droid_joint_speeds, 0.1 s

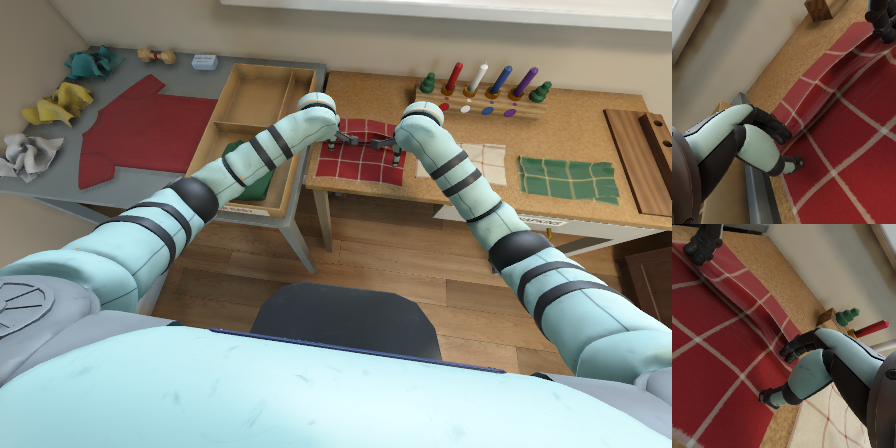R joints 46 18 -33 87 41 -99 75, 571 -90 774, -7 -1 -100, 100 -3 -7, 52, tips 13 6 104, 18 73 105, 4 68 105. L joints 51 23 -42 83 42 -87 75, 595 85 772, 0 1 -100, -100 3 0, 29, tips 13 -18 104, 18 -59 105, 4 -60 105. Torso joints 213. Base. Head 7 59. Camera 139 9 1309, 36 6 -93, 12 -99 -2

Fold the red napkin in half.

[0.00, 0.00, 0.00, -0.01, 0.00, 0.01, 0.00, 0.41, -0.001, 0.044, 0.000, 0.005, -0.044, -0.001, 0.008, -0.010, 0.000, 0.00, 0.00, 0.00, -0.01, 0.00, 0.00, 0.00, 0.65, 0.000, 0.000, 0.000, 0.000, 0.000, 0.000, 0.000, 0.000, 0.000, 0.000, 0.000, 0.000, 0.00, 0.00, 0.00]
